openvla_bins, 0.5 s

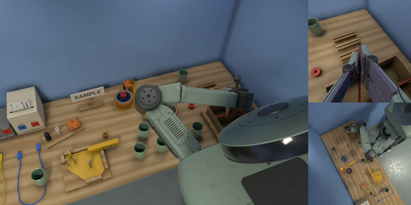R 346 -55 1209, 4 -19 98, 100 7 -3, 2. Base. Camera 1031, 3 -65 -76

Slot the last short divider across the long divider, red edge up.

124 148 113 133 84 77 0 128 128 128
